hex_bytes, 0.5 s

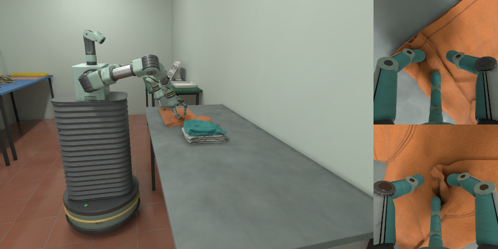R -34 439 1481, 41 91 10, -88 42 -21, 42, tips 0 -29 147, 25 14 147, -25 14 147. L -160 440 1705, 41 91 10, 88 -42 22, 39, tips 0 27 147, 24 -14 147, -24 -13 147. Base. Camera 473, 1 32 95, 100 -2 0

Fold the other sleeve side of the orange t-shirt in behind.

7DB71286E800800800B3C8008008008008008008008008008A3854826800800800B92800800800800800800800800800800800800
